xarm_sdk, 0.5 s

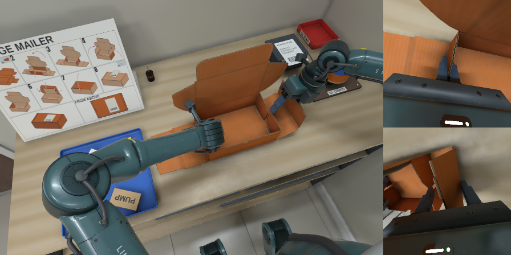R 494 -190 63, 0 31 -95, 0 -95 -31, 60. L 520 85 18, 51 0 -86, 0 -100 0, 2. Base. Camera 196 174 678, 46 -10 -88, -29 -96 -5
right.set_servo_cartesian([493.6, -189.7, 62.8, -161.7, -0.3, 0.2])
right.set_gripper_position(466)
left.set_servo_cartesian([520.4, 85.1, 18.4, 179.9, -30.4, 0.0])
left.set_gripper_position(17)
base.move(0.0, 0.0, 0.0)

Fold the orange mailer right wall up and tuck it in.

right.set_servo_cartesian([494.4, -156.6, 96.8, -143.4, 0.2, 0.4])
right.set_gripper_position(737)
left.set_servo_cartesian([522.1, 86.8, 4.2, 179.8, -30.8, 0.4])
left.set_gripper_position(2)
base.move(0.0, -0.1, 0.0)
